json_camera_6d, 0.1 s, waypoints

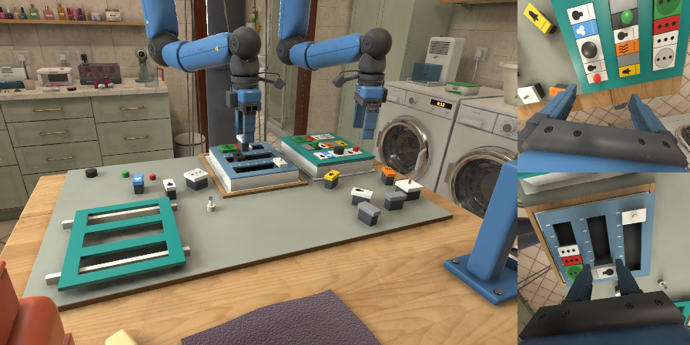R -36 -98 859, -2 91 41, 38 38 -84, 43. L 291 -122 917, -2 91 42, 3 -42 91, 94. Base. Camera 386, 2 -91 -41
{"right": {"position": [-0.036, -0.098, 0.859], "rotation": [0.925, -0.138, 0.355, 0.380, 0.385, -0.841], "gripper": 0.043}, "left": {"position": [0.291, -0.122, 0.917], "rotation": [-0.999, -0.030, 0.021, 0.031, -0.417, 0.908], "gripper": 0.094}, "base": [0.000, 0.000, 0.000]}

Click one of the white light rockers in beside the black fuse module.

{"right": {"position": [-0.027, -0.090, 0.868], "rotation": [0.936, -0.131, 0.326, 0.350, 0.395, -0.849], "gripper": 0.031}, "left": {"position": [0.292, -0.122, 0.918], "rotation": [-0.999, -0.034, 0.029, 0.040, -0.415, 0.909], "gripper": 0.094}, "base": [0.000, 0.000, -0.001]}
